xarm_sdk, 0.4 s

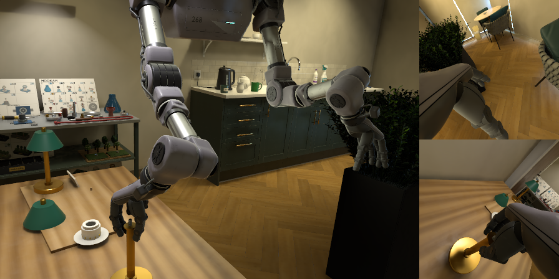R 463 -370 905, 0 0 -100, -84 -55 0, 24, tips 15 27 125, 22 66 126, 5 65 125, -11 40 63, -27 38 57. L 535 282 1017, 19 -4 -98, 8 -100 5, 96, tips 15 12 123, 26 -105 124, 5 -106 125, -16 -106 122, -40 -102 103. Base. Camera 1093 -501 1303, -86 43 -27, 43 90 5
right.set_servo_cartesian([462.6, -370.0, 905.3, -180.0, 0.0, -56.6])
right.set_gripper_position(211)
right.move_thumb(15.1, 26.7, 124.6)
right.move_index(22.1, 65.8, 125.6)
right.move_middle(5.0, 65.3, 125.2)
right.move_ring(-11.3, 39.7, 63.0)
right.move_little(-27.2, 38.0, 57.1)
left.set_servo_cartesian([534.8, 281.5, 1016.6, 176.8, -10.6, 5.3])
left.set_gripper_position(850)
left.move_thumb(15.0, 12.0, 123.1)
left.move_index(25.9, -105.4, 124.4)
left.move_middle(5.0, -106.2, 125.3)
left.move_ring(-16.1, -106.4, 121.7)
left.move_little(-39.7, -102.0, 103.2)
base.move(0.0, 0.0, 0.0)

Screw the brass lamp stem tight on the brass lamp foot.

right.set_servo_cartesian([464.0, -368.5, 903.9, -179.9, 0.2, -21.0])
right.set_gripper_position(200)
right.move_thumb(15.1, 28.3, 124.5)
right.move_index(22.6, 65.9, 125.6)
right.move_middle(5.0, 65.2, 125.2)
right.move_ring(-11.5, 39.7, 64.8)
right.move_little(-27.1, 37.7, 59.5)
left.set_servo_cartesian([534.4, 281.7, 1016.4, 176.9, -10.6, 5.3])
base.move(0.0, 0.2, 0.0)
